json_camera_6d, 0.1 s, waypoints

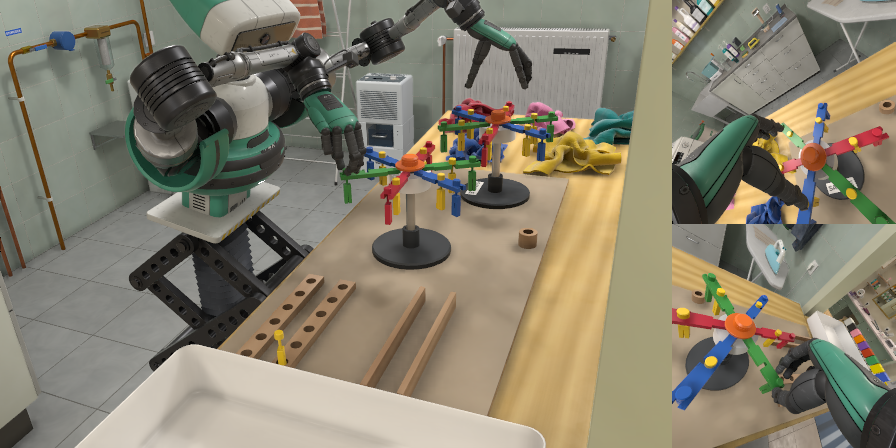R 19 -109 1204, 9 91 41, 55 30 -78, 21, tips 15 29 124, 24 65 126, 6 65 125, -10 40 65, -21 39 59. L 348 -305 1412, 6 90 44, -97 -5 25, 96, tips 15 12 123, 21 -106 124, 4 -106 125, -13 -107 122, -28 -104 102. Base. Camera 640, -7 -89 -44
{"right": {"position": [0.019, -0.109, 1.204], "rotation": [0.834, -0.294, 0.468, 0.545, 0.302, -0.782], "gripper": 0.021, "thumb": [0.015, 0.029, 0.124], "index": [0.024, 0.065, 0.126], "middle": [0.006, 0.065, 0.125], "ring": [-0.010, 0.040, 0.065], "little": [-0.021, 0.039, 0.059]}, "left": {"position": [0.348, -0.305, 1.412], "rotation": [-0.248, 0.437, -0.865, -0.967, -0.052, 0.251], "gripper": 0.096, "thumb": [0.015, 0.012, 0.123], "index": [0.021, -0.106, 0.124], "middle": [0.004, -0.106, 0.125], "ring": [-0.013, -0.107, 0.122], "little": [-0.028, -0.104, 0.102]}, "base": [0.000, 0.000, 0.000]}

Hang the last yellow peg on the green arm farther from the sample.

{"right": {"position": [0.012, -0.123, 1.182], "rotation": [0.834, -0.294, 0.468, 0.545, 0.302, -0.782], "gripper": 0.021, "thumb": [0.014, 0.030, 0.124], "index": [0.024, 0.065, 0.126], "middle": [0.006, 0.065, 0.126], "ring": [-0.010, 0.040, 0.066], "little": [-0.021, 0.039, 0.058]}, "left": {"position": [0.348, -0.305, 1.412], "rotation": [-0.257, 0.438, -0.862, -0.964, -0.055, 0.259], "gripper": 0.096, "thumb": [0.015, 0.012, 0.123], "index": [0.021, -0.106, 0.124], "middle": [0.004, -0.106, 0.125], "ring": [-0.013, -0.107, 0.122], "little": [-0.028, -0.104, 0.102]}, "base": [0.001, -0.001, 0.000]}
